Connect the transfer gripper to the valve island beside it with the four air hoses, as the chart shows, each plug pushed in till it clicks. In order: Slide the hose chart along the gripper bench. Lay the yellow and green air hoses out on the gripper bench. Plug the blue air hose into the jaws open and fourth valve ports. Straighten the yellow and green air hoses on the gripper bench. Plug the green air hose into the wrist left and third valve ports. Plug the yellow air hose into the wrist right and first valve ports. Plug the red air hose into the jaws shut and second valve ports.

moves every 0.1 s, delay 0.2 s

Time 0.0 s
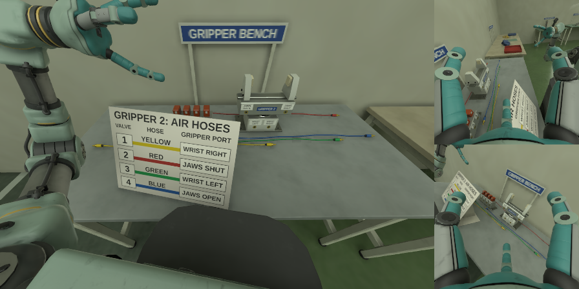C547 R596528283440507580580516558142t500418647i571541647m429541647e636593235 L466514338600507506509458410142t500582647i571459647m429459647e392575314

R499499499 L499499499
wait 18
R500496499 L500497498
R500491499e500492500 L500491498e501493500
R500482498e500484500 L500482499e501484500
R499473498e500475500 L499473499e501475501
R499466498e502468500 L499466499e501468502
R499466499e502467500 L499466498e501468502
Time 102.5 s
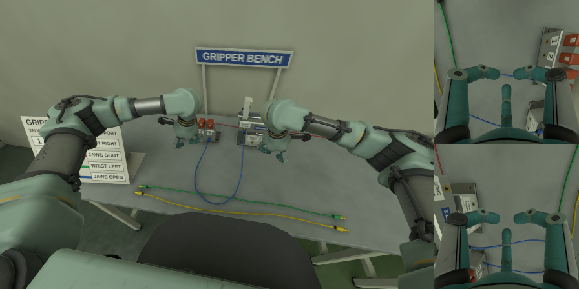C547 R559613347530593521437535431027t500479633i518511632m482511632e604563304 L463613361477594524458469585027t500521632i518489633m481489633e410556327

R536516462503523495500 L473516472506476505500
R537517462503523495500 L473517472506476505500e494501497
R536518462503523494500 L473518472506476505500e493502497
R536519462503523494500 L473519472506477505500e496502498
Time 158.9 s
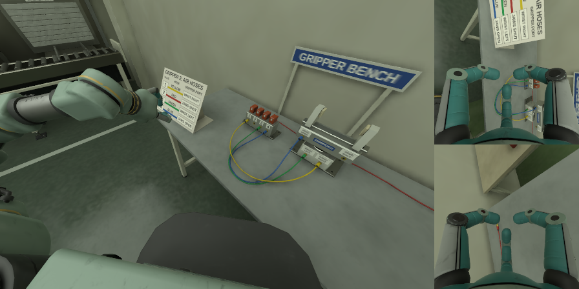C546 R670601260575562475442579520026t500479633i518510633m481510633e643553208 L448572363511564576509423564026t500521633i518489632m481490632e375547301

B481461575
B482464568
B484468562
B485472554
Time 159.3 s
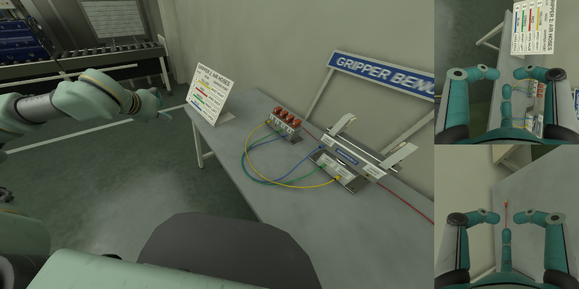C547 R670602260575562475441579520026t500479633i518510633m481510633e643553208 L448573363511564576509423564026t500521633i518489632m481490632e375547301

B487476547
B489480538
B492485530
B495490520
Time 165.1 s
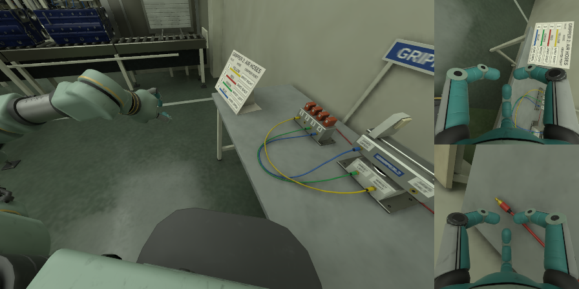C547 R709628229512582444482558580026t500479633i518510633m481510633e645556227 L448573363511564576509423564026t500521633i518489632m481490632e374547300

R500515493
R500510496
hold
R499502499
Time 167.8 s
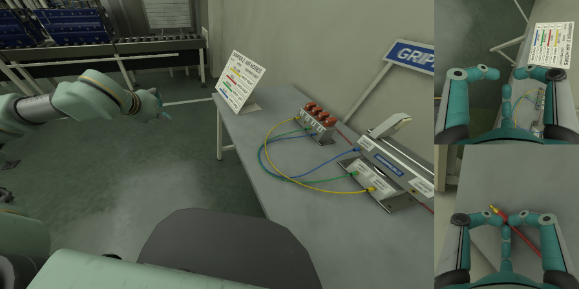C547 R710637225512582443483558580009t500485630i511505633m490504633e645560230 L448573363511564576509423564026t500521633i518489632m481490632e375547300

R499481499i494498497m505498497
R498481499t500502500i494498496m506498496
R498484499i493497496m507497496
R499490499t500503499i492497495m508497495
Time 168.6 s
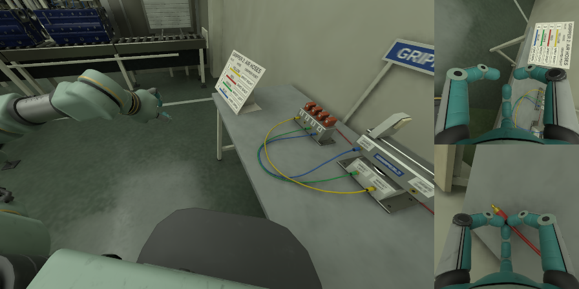C547 R710631225511582444483558580007t500487630i510504633m490504633e645557226 L448573363511564576509423564026t500521633i518489632m481490632e374547300

Rt500503499i489495493m511495493
hold
L499498499
R499493499t500502500e500495502 L499494499e501495501
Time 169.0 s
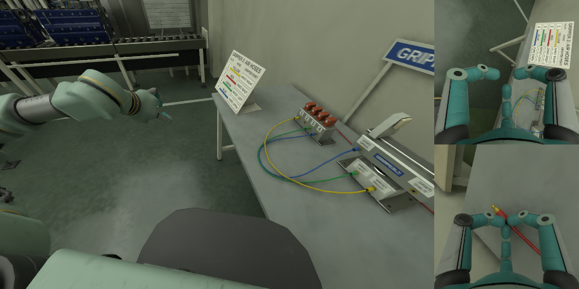C547 R710631225511582443483558580006t500488630i510504633m490504634e645557226 L448573363511564576509423564026t500521633i518489632m481490632e374547300

R499485499m512497493e500487502 L499485499e501487501
R499475499t500502500i489497493e500477502 L499475499e501478501
R499468499m512497492e500471501 L498469499e501471501
R498466499e500470501 L498467499e501469501
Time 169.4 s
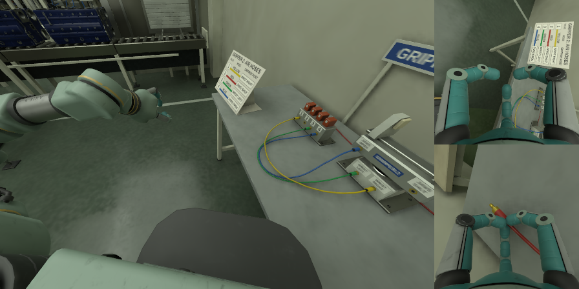C547 R710630225511582443483558580003t500491629i509502633m491502634e645557226 L448572363511564576509423564026t500521633i518489632m481490632e374547300

R498470499t500502499i488496492e500471503 L498471499e501471501
R498479499e500478504 L499479499e501479501
L499489499
R499495500
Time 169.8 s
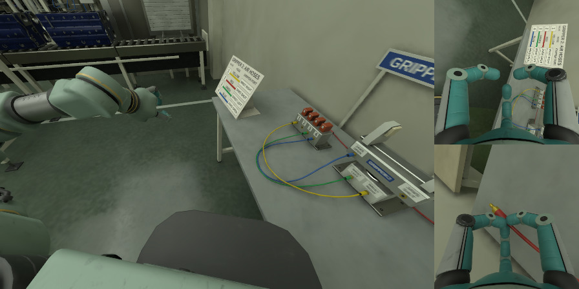C547 R710629225511582444483558580003t500491630i509502634m491502634e645557226 L448571363511564576509423564026t500521633i518489632m481490632e374546300

hold
hold
hold
hold
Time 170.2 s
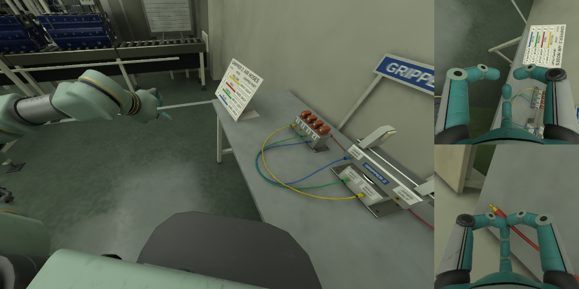C547 R710631225511582443483558580003t500491629i509502634m491502634e645557227 L448573363511564576509424564026t500521633i518489632m481490632e374547300

hold
R492497502500499500500 L505501500500497500500
R484497505500496500500 L512504502499494499500
R471496511500492500500 L526510505497489499500
R460495516500488500500 L536514508495484498500
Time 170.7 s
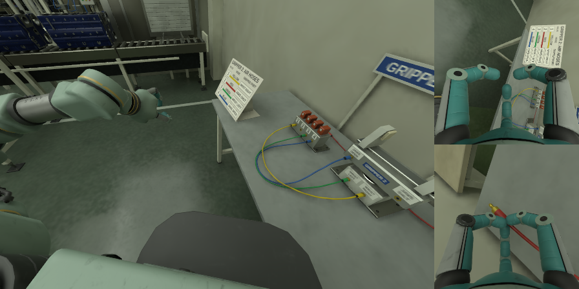C547 R710631225511582443483558580003t500491629i509502634m491502634e645557226 L448573363511564576509423564026t500521633i518489632m481490632e374547300

R450494520501485500500 L546517510495480498500
R445493523501483500500t500503499i487496491m513496491 L550518512495477498500
R442494524501482500500i486496490m514496490 L552519512495476498500
R441495524500482500500t500504498i485495489m515495489e495497479 L553520512494476498500
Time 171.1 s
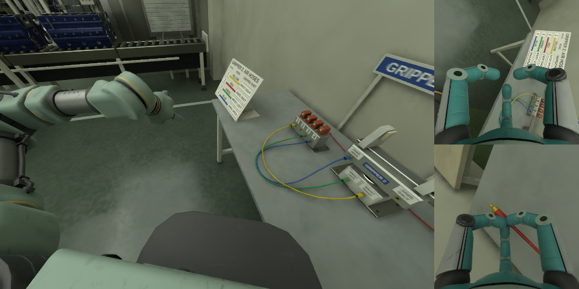C547 R699630229518582445474558577003t500491629i509502634m491502634e644554214 L458577365501568574498426568026t500521633i518489632m481490632e388544314

R440496523500482500500m516495488e496499486 L553520512494476498500
R440497523500482500500e498501493 L553520512494476498500
R441497523500482500500t500504498 L552519512494476497500
R441498523500482501500 L552519512494476497500
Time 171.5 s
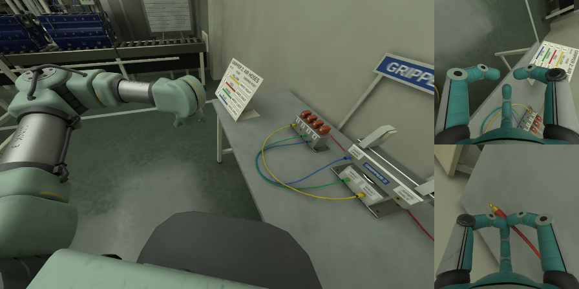C547 R681628237529582450459558571002t500492629i509502634m491502634e642552205 L474584370483572567478431569026t500521633i518489632m481490632e413537328

R441498523500482501500 L552520512494476497500
R441498523500483501500 L552520512494476497500
R443497522500483500500 L551520512495477498500
R447498521500484500500t500502500i488496492m513496492 L548518511495479498500
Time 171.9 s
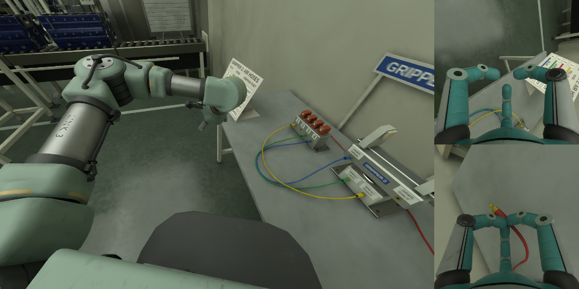C547 R663628245539582457446558561002t500492629i509502634m491502634e642552205 L491591374469577555458437565026t500521633i518489632m481490632e440534334

R456498516500487500500 L538515509496483498500
R467498512500490501500 L527510506497488498500
R480498506i487496491m513496491 L515505503499493498500
hold
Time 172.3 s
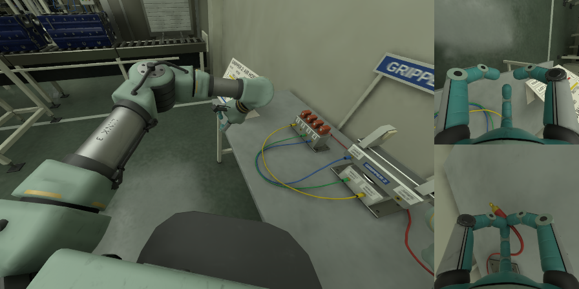C547 R646628252546582465436558551002t500492630i509502634m491502635e643552212 L506597378458581541442441557026t500521633i518489632m481490632e464538333

R495498500
hold
hold
L499498499500500500500
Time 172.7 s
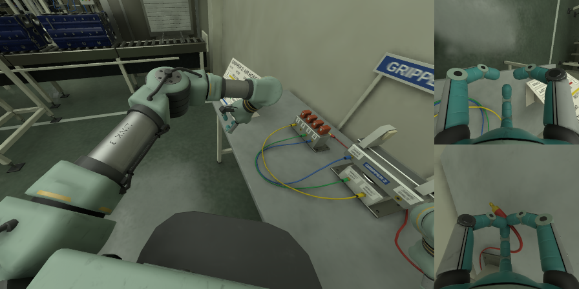C547 R641628253547582467433557547002t500492630i509502634m491501635e644553215 L510599378457582537438443554026t500521633i518489632m481490632e470540331

hold
hold
hold
hold
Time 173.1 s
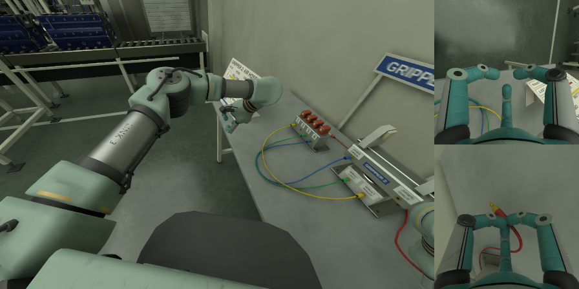C547 R641628253547582467433557547002t500492630i509502634m491501635e644553215 L510599379457582537438443554026t500521633i518489632m481490632e470540331

hold
L497499499
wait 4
B500500497
B499501486
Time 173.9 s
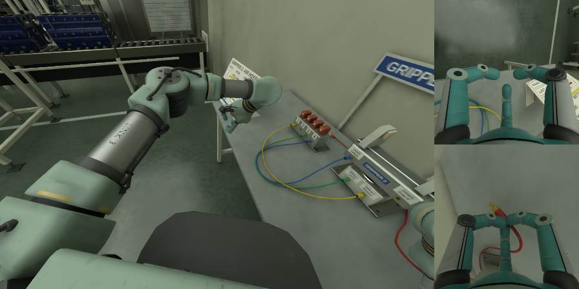C547 R641628253547582467433557547002t500492630i509502634m491501635e644553215 L510599379457582538438443554026t500521633i518489632m481490632e470540331

L499498498 B499503471
B498505455
B498507442
B497508431
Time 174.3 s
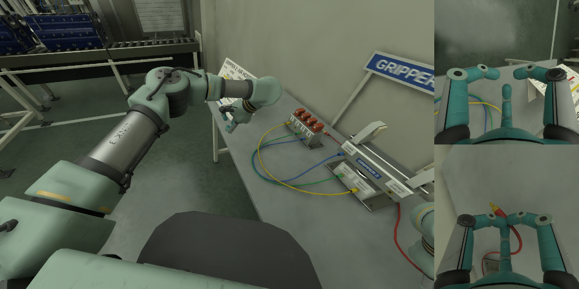C547 R641628253547582467433557547002t500492630i509502634m491501635e644553217 L510599378457582537438443554026t500521633i518489632m481490632e468540331

B497508425
B497508422
B498508423
B498508427
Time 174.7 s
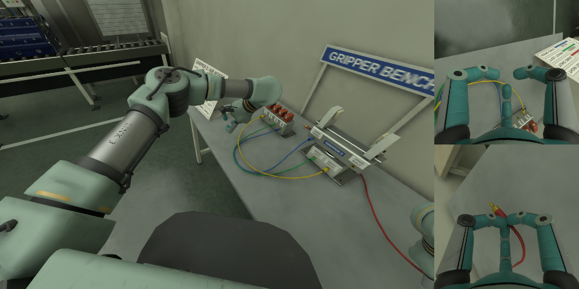C547 R641628253547582467433557548002t500492630i509502634m491502635e645553219 L510599378457582537438443554026t500521633i518489632m481490632e467540331

B498507436
B498506447
B498504461
B499502477
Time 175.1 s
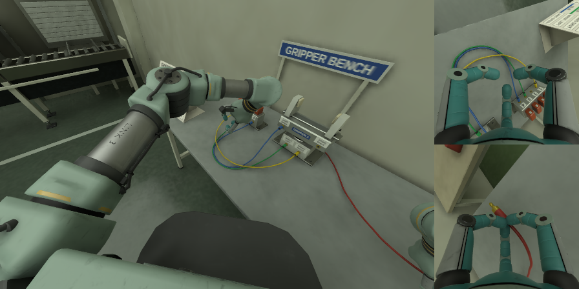C547 R641628254547582467433557547002t500492630i509502634m491502635e644553218 L510599379457582537438443554026t500521633i518489632m481490632e468540331

B500501490
B500501492
B500501483
B501501472
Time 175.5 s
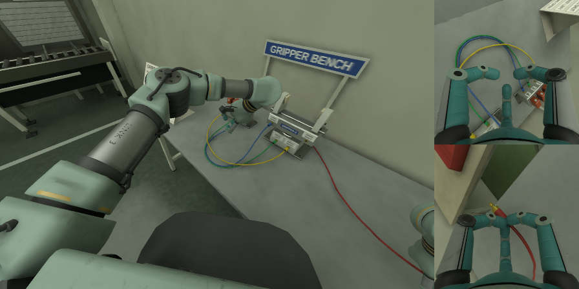C547 R641628254547582467433557548002t500492630i509502634m491502635e644553215 L510599379457582538438443554026t500521633i518489632m481490632e470540332

B502502461
B502502452
B502503443
B502503435
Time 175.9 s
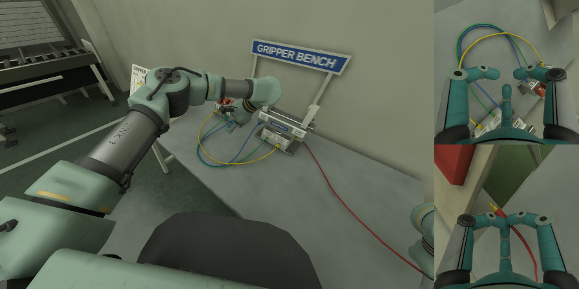C547 R641628253547582467433557547002t500492630i509502634m491502635e644553217 L510599378457582537438443554026t500521633i518489632m481490632e468540331

B503503428
B503503423
B503504418
B503504415
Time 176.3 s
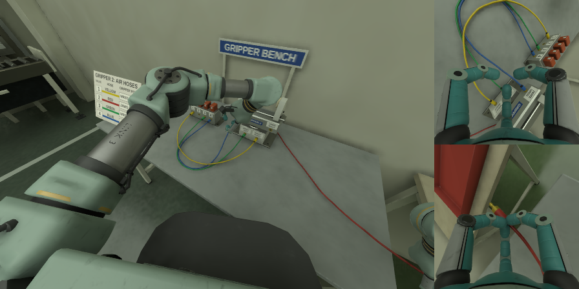C547 R641628253547582467433557547002t500492630i509502634m491502635e644553218 L510599378457582537438443554026t500521633i518489632m481490632e467540330

B504504413
B504504413
B503504413
B503504415
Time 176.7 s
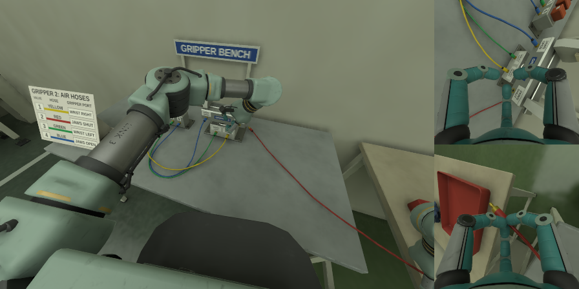C547 R641628253547582467433557547002t500492630i509502634m491502635e644553219 L510599378457582537438443554026t500521633i518489632m481490632e467540330

R499498499 B503504419
B503504424
B503503430
B503503437
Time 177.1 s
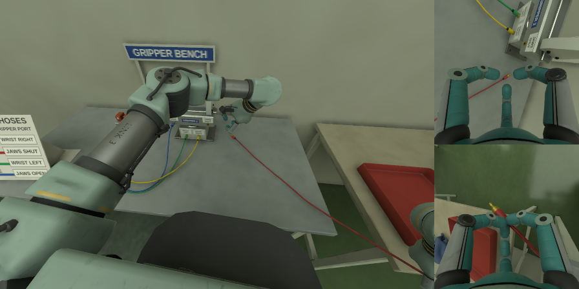C547 R641628253547582467433557547002t500492630i509502634m491502635e644553218 L510599378457582537438443554026t500521633i518489632m481490632e467540331

B502502445
B501502454
B501502464
B501501474
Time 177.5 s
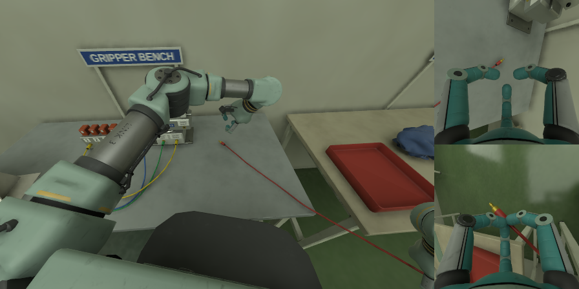C547 R641628253547582467433557547002t500492630i509502634m491502635e644553217 L510599378457582537438443554026t500521633i518489632m481490632e468540331

B501501485
L498499500
hold
hold
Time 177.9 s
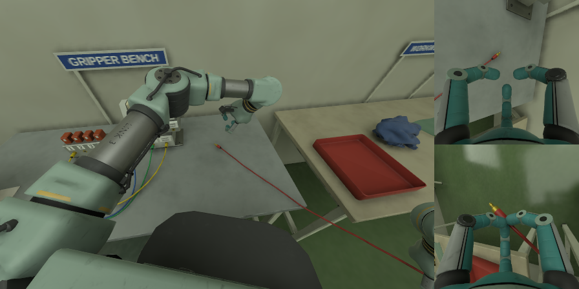C547 R641628254547582467433557547002t500492630i509502634m491502635e644553215 L510599379457582538438443554026t500521633i518489632m481490632e469540332

hold
hold
L499505499
L499513500
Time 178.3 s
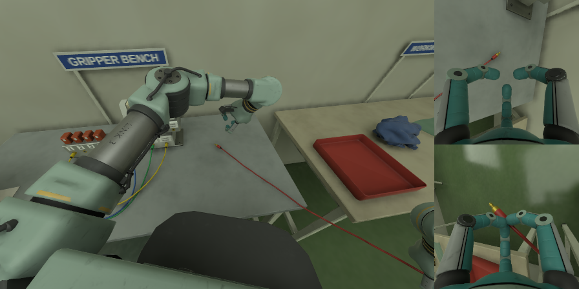C547 R641628253547582467433557547002t500492630i509502634m491502635e644553215 L510599379457582537438443554026t500521633i518489632m481490632e470540331

L500528500
L501539501500499500500
L502549501
L502553502
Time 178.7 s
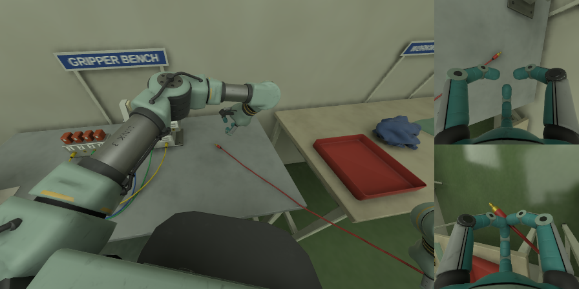C547 R641628254547582467433557547002t500492630i509502634m491502635e644553215 L510604379457582537438443554026t500521633i518489632m481490632e470543332

L502554501
L501551501
L501541501501499500500
L500530500
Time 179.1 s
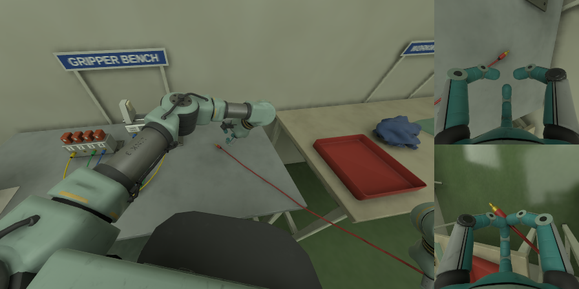C547 R641628253547582467433557547002t500492630i509502634m491502635e644553215 L511621380456582537438443553026t500521633i518489632m481490632e473555331

L500517499
hold
hold
hold
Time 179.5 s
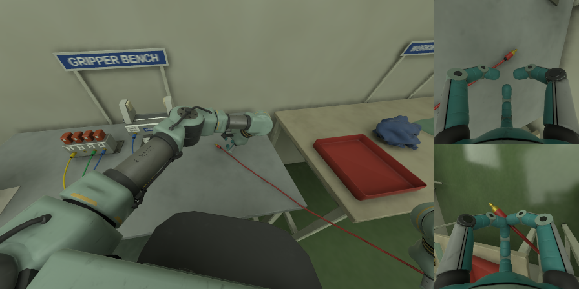C547 R641628253547582467433557547002t500492630i509502634m491502635e644553215 L512631380455582537437442552026t500521633i518489632m481490632e476563330

hold
L495504502
L491511506
L485521511500501499500
L481529515
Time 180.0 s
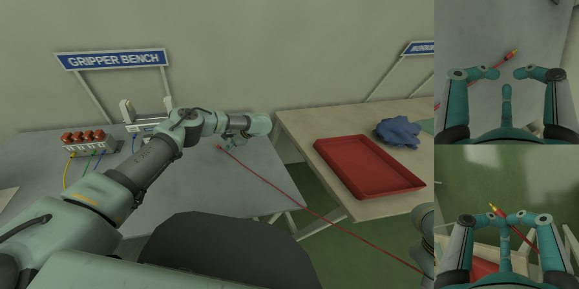C547 R641628254547582467433557547002t500492630i509502634m491502635e644553215 L511632381456582537437442552026t500521633i518489632m481490632e476564330

L479532517
L480532515500501500500
L484527511500501500500
L489522506
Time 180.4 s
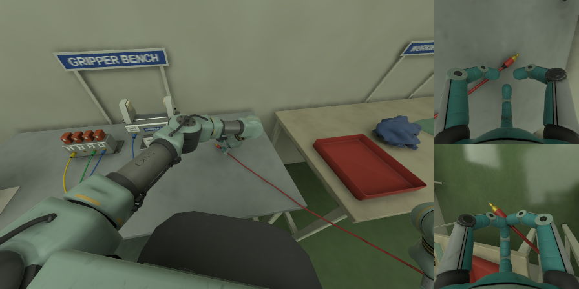C547 R641628254547582467433557547002t500492630i509502634m491502635e644553215 L506642386456582537437443553026t500521633i518489632m481490632e474570329

L494516503
L497510501
L498506500
hold
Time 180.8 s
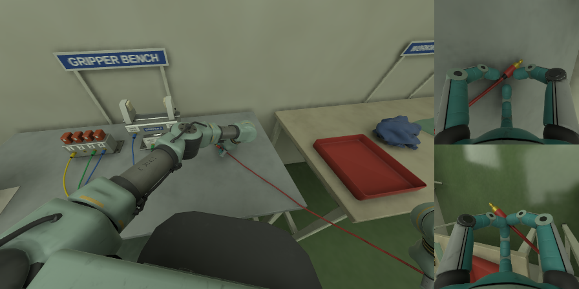C547 R641628253547582467433557547002t500492630i509502634m491502635e644553215 L503649388457582537437443553026t500521633i518489632m481490632e474576328

hold
Lt500495500i497501501m503501501
Lt500494500i496502501m504501501
hold
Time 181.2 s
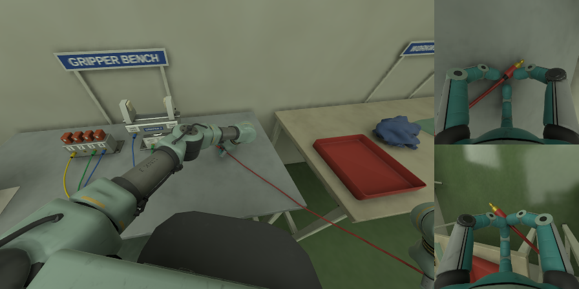C547 R641628254547582467433557547002t500492630i509502634m491502635e644553215 L503650389457582537438443553026t500521633i518490632m481490632e475577328

Lt500496500i495502500m505502500
L498501498t500501500i495502500m505502500
Li495502500m505502500
Li495503500m505503500
